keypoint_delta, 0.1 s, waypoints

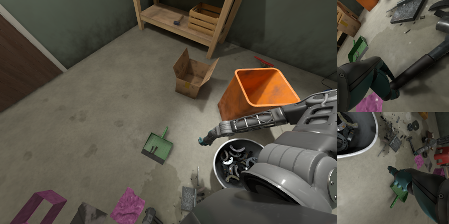R 263 810 227, -18 80 58, -38 49 -79, 0, tips 65 96 80, 23 80 104, 5 84 111, -13 79 106. L -146 1132 -303, -31 95 -6, -49 -22 -85, 21, tips 14 -20 124, 15 -66 126, 7 -45 63, -11 -43 56. Base. Head -38 63. Camera 1153, 0 89 45, 100 0 0

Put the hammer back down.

R500500500i500500500m500500500r500500500 L500499501495499493501502505t501501500i500493499m500500505r501502507 B500500499 E504500
